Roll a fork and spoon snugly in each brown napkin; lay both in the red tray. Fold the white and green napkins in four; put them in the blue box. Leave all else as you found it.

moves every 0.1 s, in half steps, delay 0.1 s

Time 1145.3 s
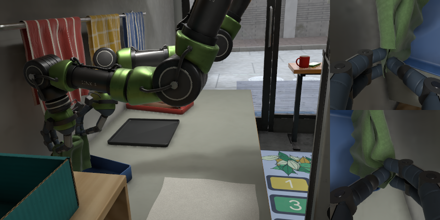C519 R428591461437576488427446542000t500497645i512507648m488512643e536531484 L415591437462586534576550459000t500511646i512493648m488494647e505537399

R477512516 L475512516
hold
hold
hold
hold
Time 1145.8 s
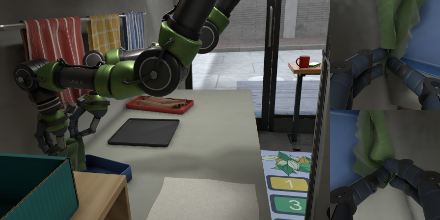C519 R423594464441579486424452544000t500497645i512507648m488512643e528525485 L410594440466589532579545458000t500511646i512493648m488494647e497533403

hold
hold
hold
R504494499 L504494499
hold
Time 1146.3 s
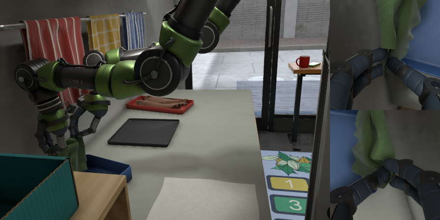C519 R423593464441579486424452544000t500497645i512507648m488512643e528525485 L410594440466589532579545458000t500511646i512493648m488494647e497533403

hold
hold
hold
R502498501
hold
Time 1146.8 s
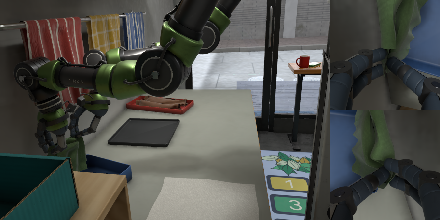C519 R423593464441579486424452544000t500497645i512507648m488512643e528525485 L410593440466589532579545458000t500511646i512493648m488494647e498533402

hold
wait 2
R502512501498500499500 L502512501499500496500
R500524502497500495500 L500524502497500495500
R499534502496500493500 L499534502496500493500
R500538502496500493500 L499538502496500493500
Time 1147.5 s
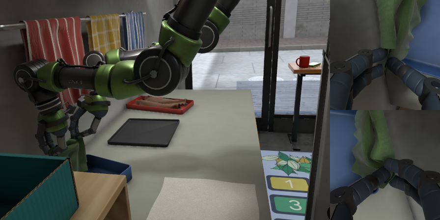C519 R423595464442580485424453544000t500497645i512507648m488512643e527524485 L410595440468589531579544458000t500511646i512493648m488494647e497532403

R506540501496500493500 L506540499496500493500
R514536497497500495500 L511538495497500495500
R517536494497500495500 L517536494497500495500
R520534491497500495500 L519534492497500495500
R522532491 L520530491
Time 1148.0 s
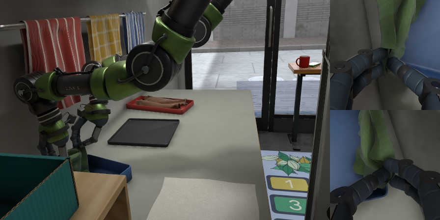C519 R424603464446582483422458546000t500497645i512507648m488512643e522519485 L411604440472592529581539457000t500511646i512493648m488494647e494530404

R524528490499500496500 L522528491497500497500
R524524490499500496500 L526526490497500497500
R526522490497500497500 L526524488497500497500
R528524489497500497500 L526524488497500497500
R528524489497500497500 L524524488499500496500
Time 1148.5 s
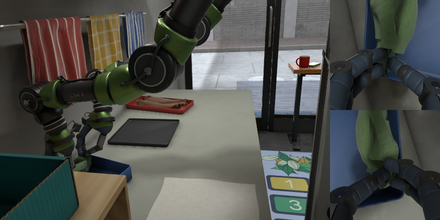C519 R428610461448584482420461546000t500497645i512507648m488512643e521519485 L415610437475593527582535456000t500511646i512493648m488494647e495531403

R526524490 L526524490
R526522488 L526522488500500498500
R528522487500500498500 L528522487498500499500
R530522487 L528522487
R528522487500500498500 L528522487500500498500
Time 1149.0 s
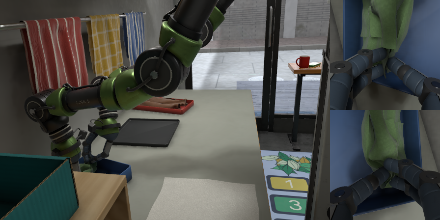C519 R433615459450584481420463547000t500497645i512507648m488512643e523521484 L420615435477594526583533456000t500511646i512493648m488494647e498533402

R528522489 L528522487500500498500
R526518490498500499500 L524518490
R524514490 L522516491498500499500
R522510491498500499500 L520514491
R523510493 L520512491
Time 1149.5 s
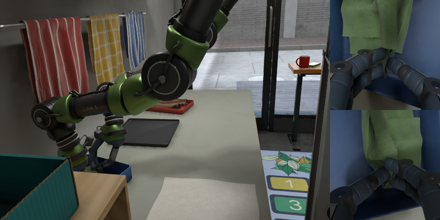C519 R438620456451585480419464547000t500497645i512507648m488512643e526523483 L425620432478594526584532455000t500511646i512493648m488494647e501535401

R521510493500500498500 L520510491500500498500
R520510491500500498500 L520510491
L515506494500500498500
hold
hold
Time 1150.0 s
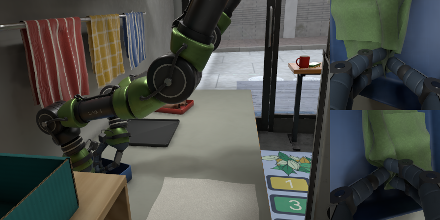C519 R441622454452585480419466547000t500497645i512507648m488512643e528525482 L428623430479594525584531455000t500511646i512493648m488494647e504536400

hold
hold
R504498501
hold
L504496499
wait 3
R506502499498500499500 L506502499500500498500
R510504498497500497500 L510504498497500497500
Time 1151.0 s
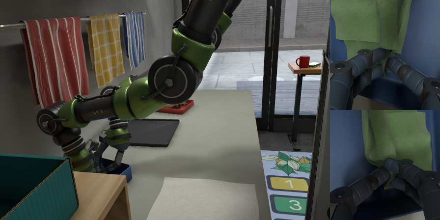C519 R442622454452585480419466547000t500497645i512507648m488512643e529525482 L429623430479595525584530455000t500511646i512493648m488494647e504537400

R514506497497500495500 L513508495497500497500
R513506495 L513508495497500497500
R512504497
R508502498500500498500
L504498499500500498500
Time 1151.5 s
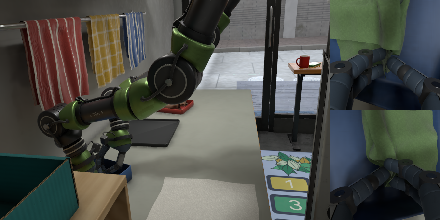C519 R443624453454586478418469548000t500497645i512507648m488512643e528524482 L431624429481595524585528455000t500511646i512493648m488494647e504536400

hold
hold
hold
hold
Li500511495
R506496499t500511493i500487494m500498500 Lt500493496i500505496m500504497
